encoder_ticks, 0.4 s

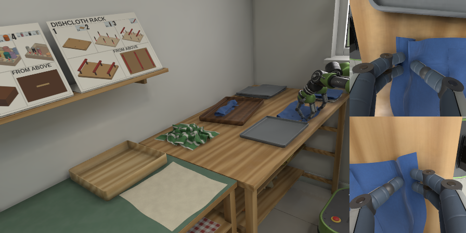R joints -30 -20 108 -23 -55 -142, 364 -98 17, -1 0 -100, -100 0 1, 11, tips 0 -16 145, 12 12 146, -12 13 146. L joints -33 -19 107 -25 -56 -139, 362 82 17, 0 0 -100, 100 -1 0, 9, tips 0 13 145, 12 -12 146, -12 -13 146. Torso joints 714. Base. Camera -188 1542 635, 70 -63 -35, -70 -71 -12
1707,1820,3277,1785,1427,427,11,0,-16,145,12,12,146,-12,13,146,1670,1829,3269,1763,1414,466,9,0,13,145,12,-12,146,-12,-13,146,714,0,0,2048

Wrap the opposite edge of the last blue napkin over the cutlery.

1707,1820,3272,1786,1430,427,0,0,-10,145,12,5,147,-12,7,147,1671,1830,3264,1765,1416,466,0,0,6,146,12,-5,147,-12,-6,147,713,0,0,2048
